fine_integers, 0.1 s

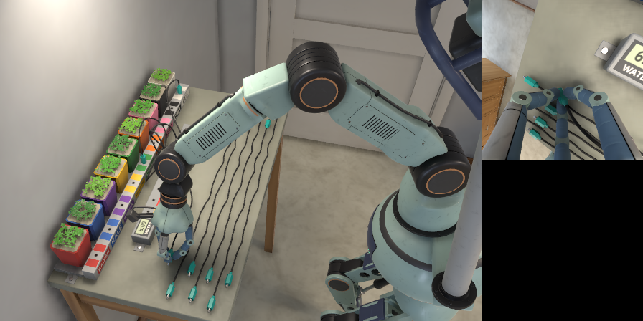R 524 242 883, 3 35 -93, -8 -93 -35, 7, tips 0 -13 144, 10 4 144, -10 5 145. Base. Camera 214 810 1909, 16 -65 -74, -97 -23 0
52411,24242,88303,-27768,1168,-248,705,0,-1295,14389,1022,416,14430,-958,451,14453,0,0,0

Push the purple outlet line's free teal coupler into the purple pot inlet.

52311,23557,89576,-27779,1163,-224,3674,0,1599,12284,-2715,-1541,10595,2850,-1620,10519,-3,-3,-1
